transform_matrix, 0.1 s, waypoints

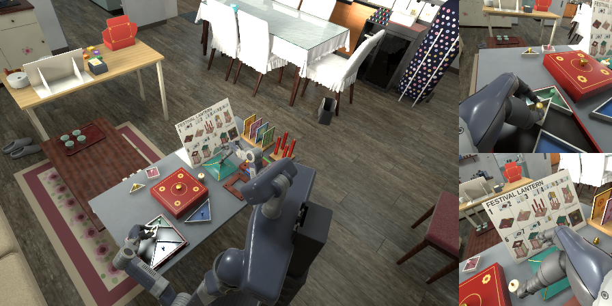R 419 -405 206, 69 33 -64, 43 -90 -1, 96, tips 15 -12 123, 21 106 124, 4 106 125, -13 107 122, -28 104 102. L 540 101 81, -29 -63 -72, -90 43 -1, 3, tips 15 -34 124, 16 -58 126, 7 -45 63, -10 -43 56, -22 -42 51. Base. Camera -6 542 1315, 25 -64 -73, -91 -42 5
right matrix: 0.584 0.427 0.690 0.419 0.271 -0.904 0.330 -0.405 0.765 -0.006 -0.644 0.206; gripper: 0.096; thumb: 0.015 -0.012 0.123; index: 0.021 0.106 0.124; middle: 0.004 0.106 0.125; ring: -0.013 0.107 0.122; little: -0.028 0.104 0.102
left matrix: -0.320 -0.901 -0.293 0.540 -0.646 0.434 -0.628 0.101 0.693 -0.011 -0.721 0.081; gripper: 0.003; thumb: 0.015 -0.034 0.124; index: 0.016 -0.058 0.126; middle: 0.007 -0.045 0.063; ring: -0.010 -0.043 0.056; little: -0.022 -0.042 0.051
base: 0.000 0.000 0.000

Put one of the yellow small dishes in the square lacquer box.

right matrix: 0.582 0.425 0.693 0.419 0.270 -0.905 0.329 -0.405 0.767 -0.004 -0.641 0.206
left matrix: -0.318 -0.903 -0.290 0.540 -0.647 0.430 -0.630 0.101 0.693 -0.012 -0.721 0.076; gripper: 0.000; thumb: 0.016 -0.044 0.122; index: 0.018 -0.048 0.123; middle: 0.007 -0.045 0.064
base: 0.000 0.001 0.000
